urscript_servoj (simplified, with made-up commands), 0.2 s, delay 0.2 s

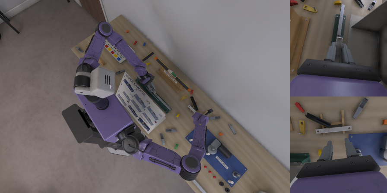R joints 118 61 34 102 76 46 14, 543 -352 897, 33 7 -94, 22 -97 0, 40. L joints 103 42 46 119 94 18 -28, 403 33 893, 6 -64 -76, -100 -10 0, 22. Torso joints 805. Base. Camera 107 -314 2102, 17 26 -95, 81 -58 -1
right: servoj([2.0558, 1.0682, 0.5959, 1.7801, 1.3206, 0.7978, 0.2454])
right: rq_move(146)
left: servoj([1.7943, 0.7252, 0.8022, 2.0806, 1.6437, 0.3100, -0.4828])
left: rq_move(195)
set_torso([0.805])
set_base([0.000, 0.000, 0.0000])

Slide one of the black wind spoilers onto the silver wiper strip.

right: servoj([1.8753, 0.8770, 0.7370, 1.5586, 1.6211, 0.8135, -0.2762])
left: servoj([1.7930, 0.7265, 0.8034, 2.0806, 1.6460, 0.3108, -0.4866])
left: rq_move(255)
set_base([0.000, 0.000, -0.0001])
